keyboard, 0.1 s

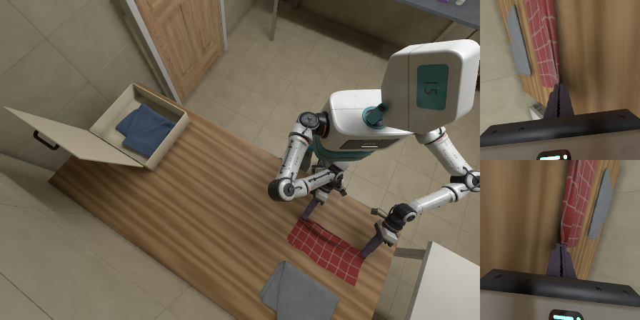R 304 1092 94, -39 64 -66, -33 -77 -54, 2. L 560 1092 -74, -42 64 -65, 35 77 53, 2. Base. Camera 1119, -1 94 33, 100 1 0

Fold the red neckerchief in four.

R> d3 w3 x2 L> d2 f1 w4 k1 x2
